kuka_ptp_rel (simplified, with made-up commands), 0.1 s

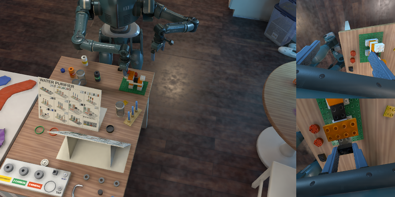R joints 82 5 -88 86 -98 90 5, 426 60 138, 1 1 -100, 97 -24 0, 31. L joints 72 68 -57 127 95 -107 -66, 347 277 242, 0 0 -100, 83 -56 0, 110. Torso joints 376. Base. Camera 1680 146 1567, -58 4 -81, 1 100 4

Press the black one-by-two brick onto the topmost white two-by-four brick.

R: PTP_REL {A1 -0.06, A2 0.00, A3 -0.04, A4 -0.09, A5 -0.05, A6 -0.07, A7 -0.08}
R: GRIP(0.0)
